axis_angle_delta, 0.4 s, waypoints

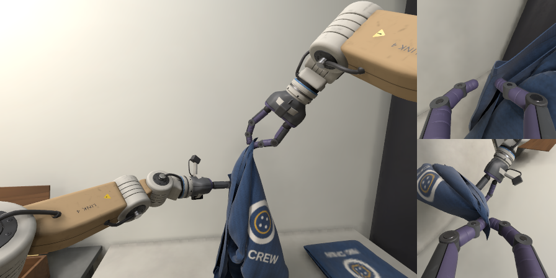R 559 -176 552, 46 45 -76, 43 64 64, 0, tips 0 -7 147, 0 9 148. L 644 -123 400, 49 -85 -20, -79 -53 32, 25, tips 0 21 146, 0 -20 147. Base. Head -6 9. Camera 115 -10 633, 98 -10 -16, -10 -100 0

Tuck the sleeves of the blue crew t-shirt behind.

right position: 0.0 0.0 0.0; rotation: 0.49 -0.07 -0.87 0.3; thumb: 0.0 3.3 -2.2; index: 0.0 -4.6 -3.6
left position: 0.4 -1.0 0.7; rotation: 0.46 -0.61 0.65 0.3; gripper: 2.5; thumb: 0.0 0.0 0.0; index: 0.0 0.0 0.0
base: 0.0 0.0 0.0
head: 0.0 0.2
